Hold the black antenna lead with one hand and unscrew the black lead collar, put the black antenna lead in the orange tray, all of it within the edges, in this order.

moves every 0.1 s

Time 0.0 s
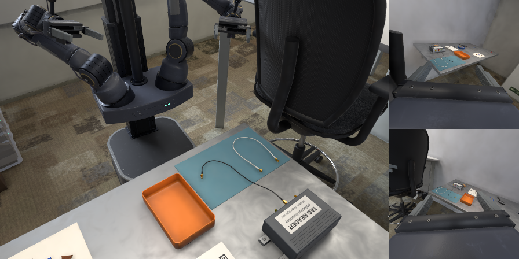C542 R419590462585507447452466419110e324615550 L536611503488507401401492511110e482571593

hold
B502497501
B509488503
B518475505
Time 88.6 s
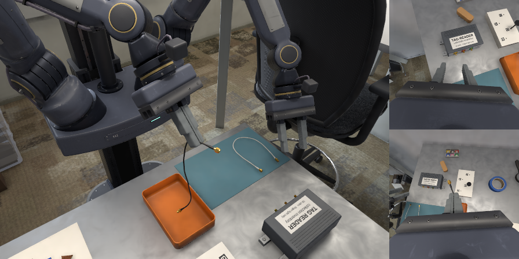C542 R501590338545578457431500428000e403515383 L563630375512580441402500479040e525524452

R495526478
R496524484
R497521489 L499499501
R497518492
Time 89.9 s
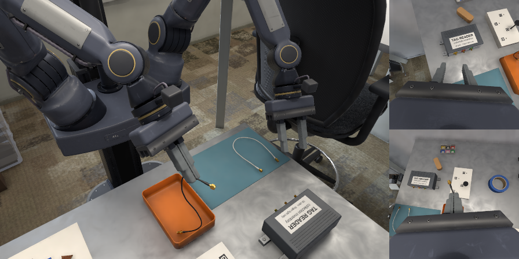C542 R499603332545578456430500428000e408518379 L563630375512580441402500479040e525524453

R487523518500504500500
R484530523501504501500
R484533525501503501500
R484536525501502501500
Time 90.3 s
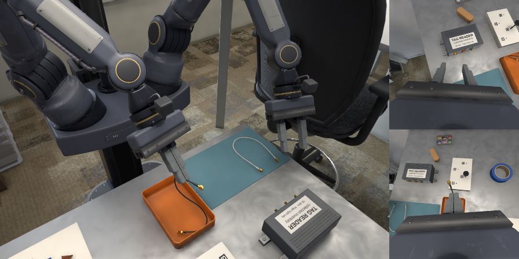C542 R494612339543579455427500432000e412516384 L563630375512580441402500479040e525524453

R484537524501501501500
R484539521501501501500
R484541517501501501500
R485542512501500501500
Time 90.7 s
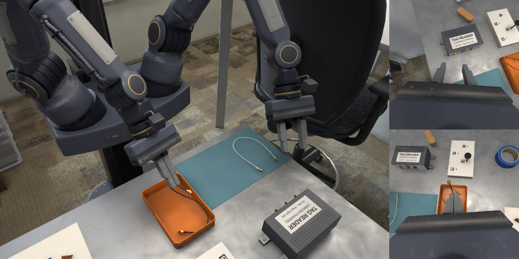C542 R487631349540580455426499433000e422518385 L563630375512580441402500479040e525524453

R487541506501500501500
R491539500501500500500
R495536495501500500500
R498531494501500500500
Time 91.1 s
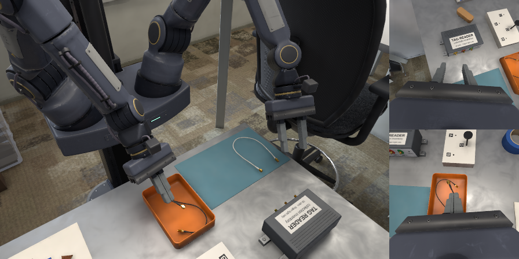C542 R484645350540581456426500433000e429528372 L563630375512580441402500479040e525524453

R499526494
R501522494
R501521494
R501518495500500501500
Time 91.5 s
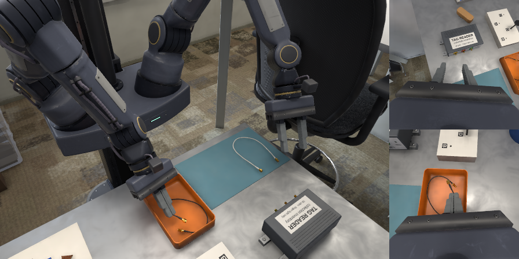C542 R484657347539581457426500433000e433537364 L563630375512580441402500479040e525524453

R501515496
R501509497501500500500
hold
hold
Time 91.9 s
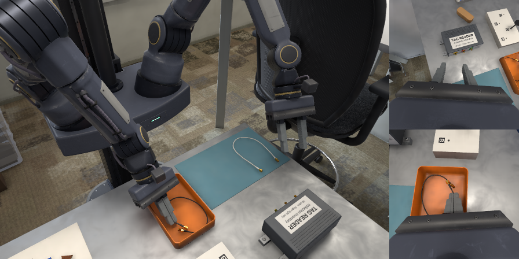C542 R485662345539582458426500433000e435541361 L563630375512580441402500479040e525524453

hold
hold
hold
hold
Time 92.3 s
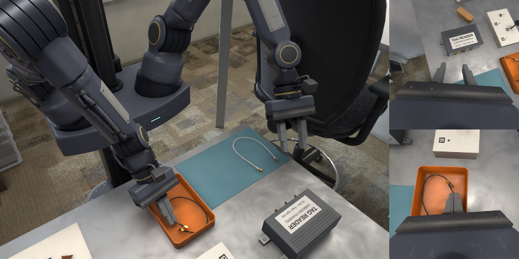C542 R485662345539582458426500433000e435541361 L563630375512580441402500479040e525524453

hold
hold
hold
R499500501500500500516
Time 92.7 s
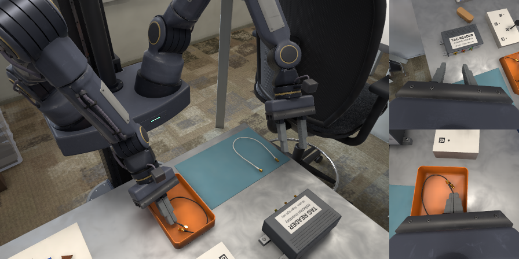C542 R485662345539582458426500433000e435541361 L563630375512580441402500479040e525524453

hold
hold
hold
hold
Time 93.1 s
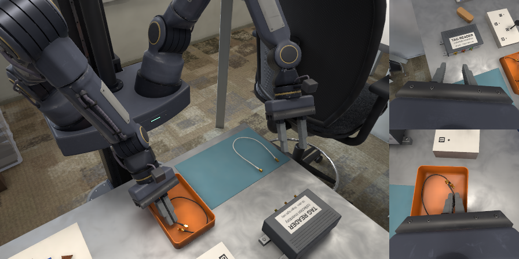C542 R485662345539582458426500433004e435541361 L563630375512580441402500479040e525524453

hold
R499497501
R498492502
R497485503
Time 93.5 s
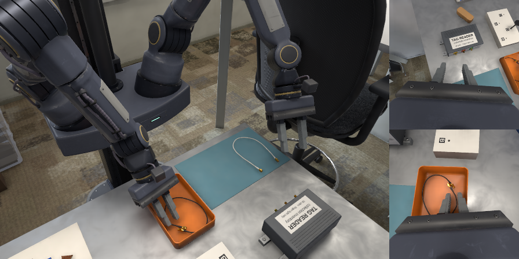C542 R484661346539582458426500433016e435540361 L563630375512580441402500479040e525524453

R496479504e492481515
R494475505499500500504e490477519
R493473507e486475520
R491469509500500500514e482474524
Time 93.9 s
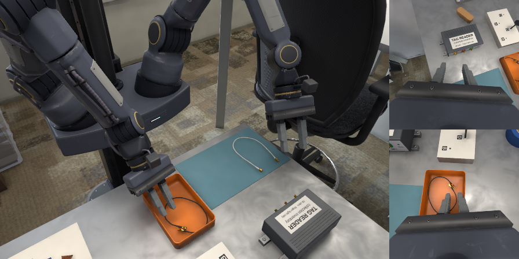C542 R483651348539582457426500433020e430531368 L563630375512580441402500479040e525524453

R489463511e476470531
R488461513500500500507e473469535
R488463513e473473534
R490471510500500500503e477480528
